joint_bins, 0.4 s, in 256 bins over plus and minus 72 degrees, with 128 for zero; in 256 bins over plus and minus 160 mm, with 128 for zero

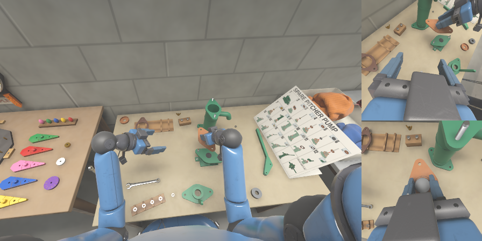R joints 2 -3 130 10 -90 -14, 504 -186 152, 59 16 -79, 27 -96 0, 39. L joints -1 2 134 43 -102 -39, 458 60 226, 36 -68 -64, -89 -47 0, 94. Torso joints 586. Base. Camera 106 -6 786, 63 -7 -78, -11 -99 0

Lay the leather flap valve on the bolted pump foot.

127 128 128 127 128 129 92 129 128 128 129 128 128 255 128 129 131 127
